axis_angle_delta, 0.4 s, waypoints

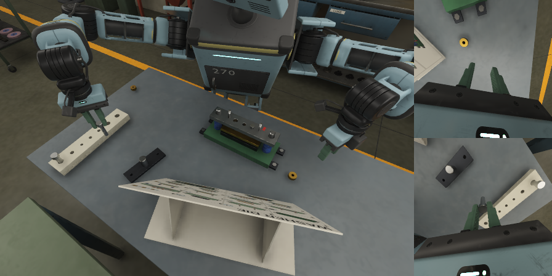R 507 -381 171, 0 -1 -100, 55 -83 1, 19. L 446 319 131, 0 0 -100, -67 74 0, 37. Base. Camera 855 52 650, -59 -15 -79, -22 98 -2

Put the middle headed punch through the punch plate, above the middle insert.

right position: -4.6 13.9 1.4; rotation: 0.06 0.05 1.00 4.1; gripper: 0.0
left position: 0.0 0.0 0.0
base: 0.0 0.0 0.0
